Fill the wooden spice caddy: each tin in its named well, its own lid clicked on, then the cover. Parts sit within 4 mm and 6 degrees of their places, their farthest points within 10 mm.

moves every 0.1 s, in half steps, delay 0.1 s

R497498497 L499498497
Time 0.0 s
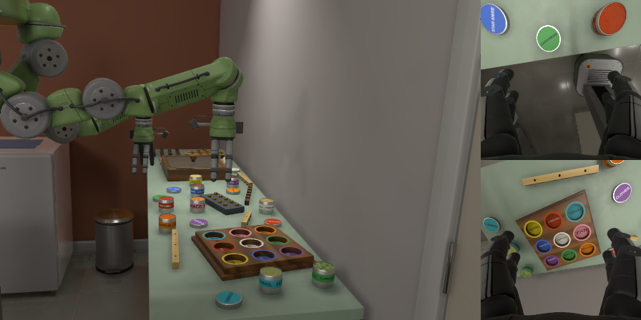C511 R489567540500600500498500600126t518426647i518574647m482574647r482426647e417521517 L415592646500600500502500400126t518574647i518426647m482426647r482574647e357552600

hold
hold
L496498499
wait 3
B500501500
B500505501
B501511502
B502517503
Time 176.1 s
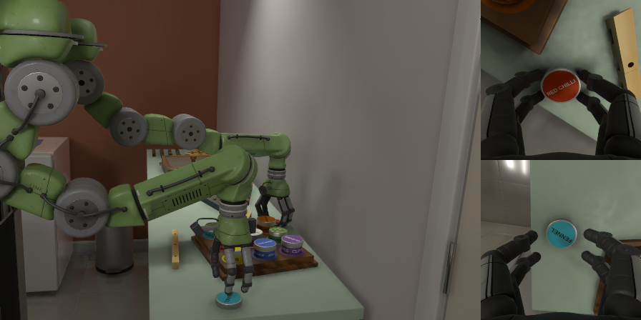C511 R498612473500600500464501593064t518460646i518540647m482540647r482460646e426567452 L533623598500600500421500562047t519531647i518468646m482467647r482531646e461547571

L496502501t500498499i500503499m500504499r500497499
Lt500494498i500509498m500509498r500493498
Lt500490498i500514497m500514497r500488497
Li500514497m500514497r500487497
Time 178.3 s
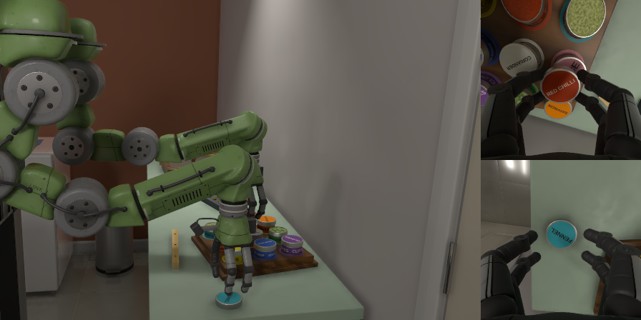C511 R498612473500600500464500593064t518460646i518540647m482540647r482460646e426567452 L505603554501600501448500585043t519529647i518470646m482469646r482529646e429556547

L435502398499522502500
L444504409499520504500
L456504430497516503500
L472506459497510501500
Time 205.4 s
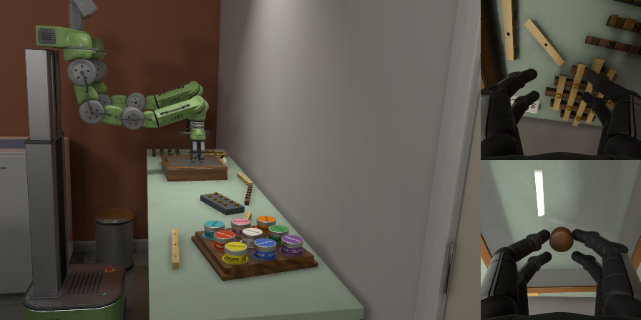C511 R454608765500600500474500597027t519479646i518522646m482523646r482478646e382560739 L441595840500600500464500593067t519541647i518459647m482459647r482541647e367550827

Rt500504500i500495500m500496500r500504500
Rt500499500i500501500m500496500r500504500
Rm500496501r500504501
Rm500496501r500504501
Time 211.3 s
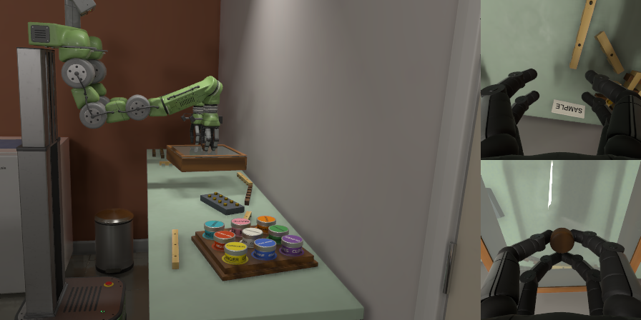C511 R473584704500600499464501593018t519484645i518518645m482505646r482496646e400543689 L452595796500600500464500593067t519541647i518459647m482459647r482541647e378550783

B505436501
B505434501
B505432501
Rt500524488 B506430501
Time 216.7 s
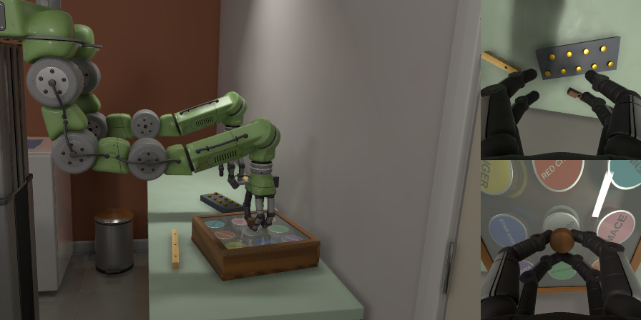C511 R517605542501600501463499593018t519484645i518518645m482505646r482496646e442558525 L495595635500600500462500592067t519541647i518459647m482459647r482541647e421550620

hold
hold
Rt500512495i501479491m500480489r500520489
R496500499t500499500i500499500m500499500r500501500
Ri500501500m500501500r500499500
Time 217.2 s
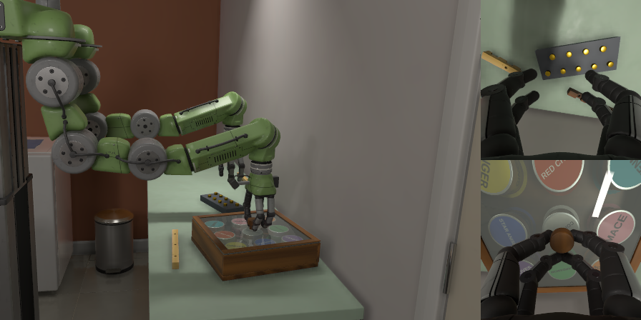C511 R517605542501600501463499593020t519483645i518519646m482506646r482496646e442558525 L495595635500600500462500592067t519541647i518459647m482459647r482541647e421550620

Rt500499500i500501500m500501500r500499500
Rt500499500i500501500m500501500r500498500
R496500499t500498500i500502500m500502500r500498500
Rt500490500i500510500m500512500r500486500
Rt500482501i500518501m500525500r500471500
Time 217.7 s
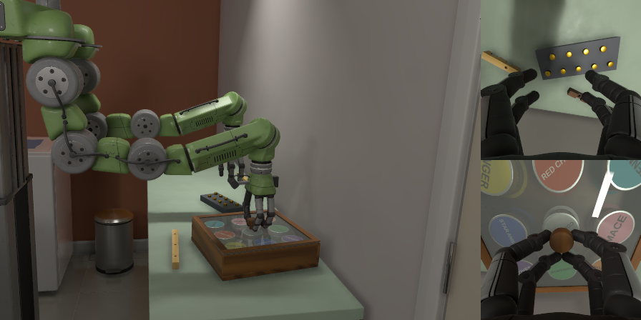C511 R517605542501600501463499593028t519479645i518522646m482511646r482491646e442558525 L495595635500600500462500592067t519541647i518459647m482459647r482541647e421550620

Rt500474500i500525500m500529500r500463498
R498500499t499472499i500528499m500523500r500462496
R498500499t499482499i500524498r500474496
R498498499t500500501i500517498m500507500r500497501
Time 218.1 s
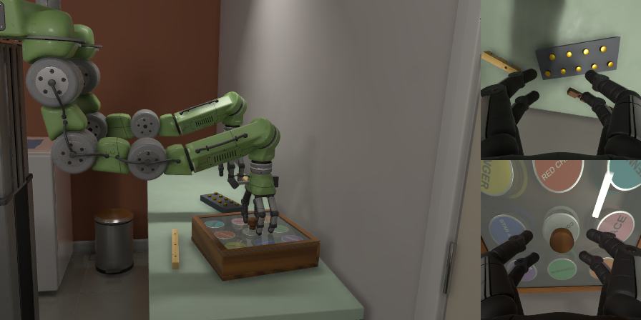C511 R517605542501600501463499593089t518447645i518552646m482539646r482449643e442558525 L495595635500600500462500592067t519541647i518459647m482459647r482541647e421550620

R498496499t500509501i500497500r500509503
R498488499t500511501i500488502r500511503
R498460499i500485502m500500501
R492434497i500490501m500499500
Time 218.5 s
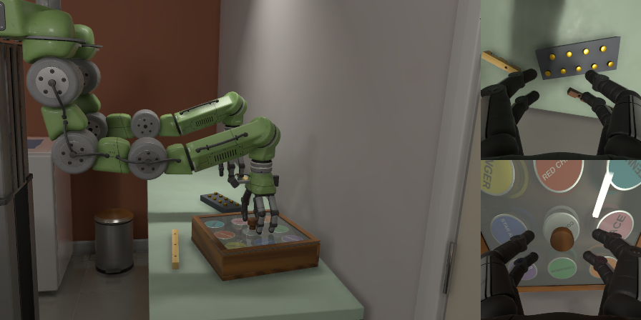C511 R517602542501600501463499593073t518458647i518547646m482542647r482458646e442556525 L495595635500600500462500592067t519541647i518459647m482459647r482541647e421550620

R468434483i500494500
R439454467
R423476459499500502500
R418486455
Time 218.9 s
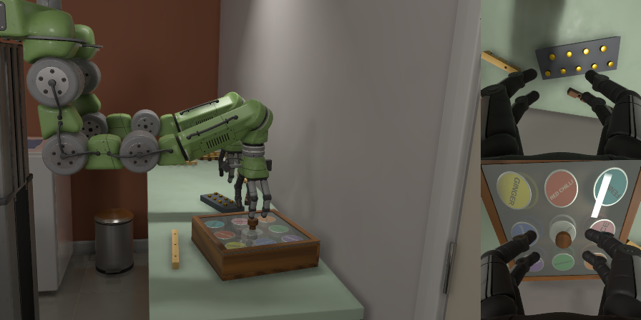C511 R507592537502600502463499593067t518459647i518541646m482541646r482459646e433553522 L495595635499600500462500592067t519541647i518459647m482459647r482541647e421550620

R418492455
R421494459499500504500
R438496466e448502485
R455498476497500503500e467504491
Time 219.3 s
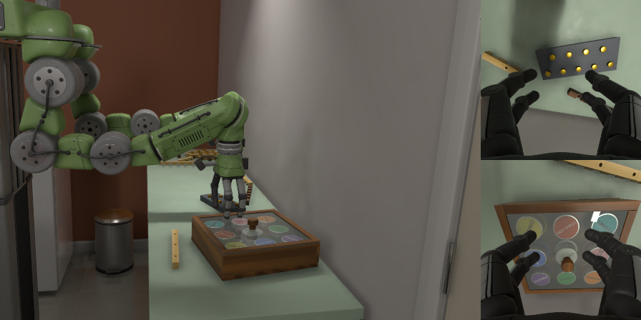C511 R492590529501600501463499593067t518459647i518541646m482541646r482459646e419554517 L495595635500600500462500592067t519541647i518459647m482459647r482541647e421550620

R475500487e484504497
Re496500499
hold
hold
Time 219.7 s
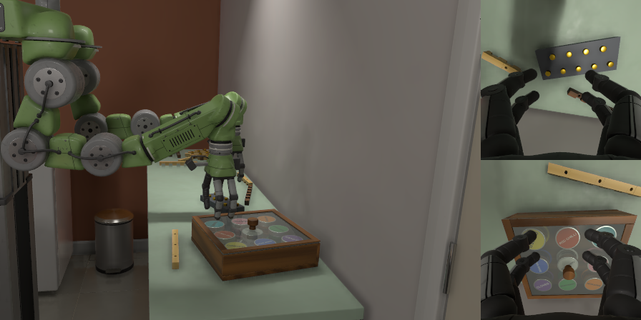C511 R489590527500600500463500593067t518459647i518541646m482541646r482459646e417555517 L495595635500600500462500592067t519541647i518459647m482459647r482541647e421550620

hold
hold
hold
hold
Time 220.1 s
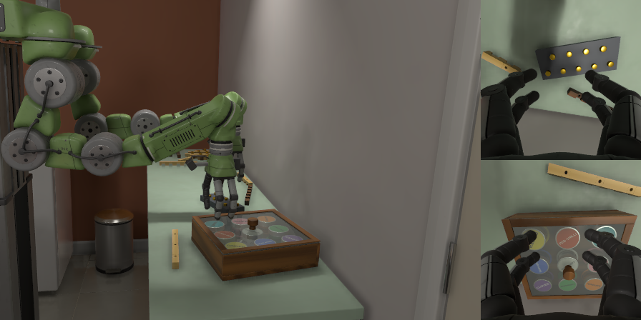C511 R489590527500600500463500593067t518459647i518541646m482541646r482459646e417554517 L495595635500600500462500592067t519541647i518459647m482459647r482541647e421550620

hold
hold
hold
hold
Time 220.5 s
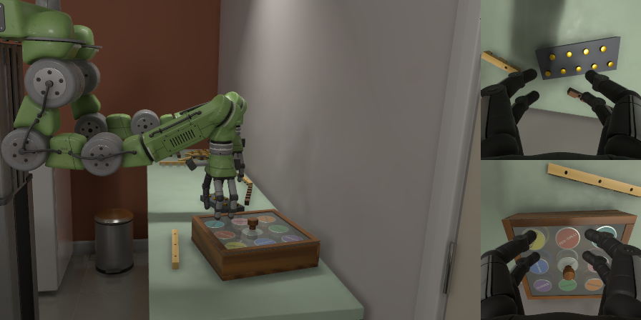C511 R489590527500600500463500593067t518459647i518541646m482541646r482459646e417554517 L495595635500600500462500592067t519541647i518459647m482459647r482541647e421550620

done
